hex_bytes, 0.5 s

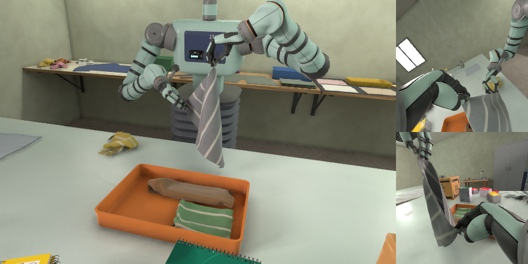R -42 256 905, 77 60 -22, -21 -9 -97, 0, tips 8 41 100, 17 38 103, 6 46 106. L 55 94 820, -26 92 28, 96 26 5, 0, tips 12 -39 102, 18 -42 105, 7 -46 105. Base. Camera 470, 1 37 93, 100 -3 0

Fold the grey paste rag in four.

8618786405DD6338A0FFF8008008008008008008047F27F66A982181490E8DF558FFF800800800800800800800800800800800800
